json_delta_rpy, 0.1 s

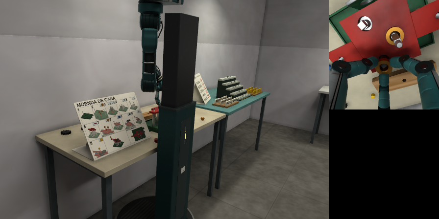R 164 -269 156, 0 0 -100, 87 49 0, 22, tips 0 -20 151, 17 10 150, -16 9 151. Base. Camera -724 1144 576, 50 -83 -27, -85 -53 4

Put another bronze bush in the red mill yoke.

{"arm": {"position": {"x": 0.0, "y": 0.1, "z": -4.6}, "grip": 0.05}}
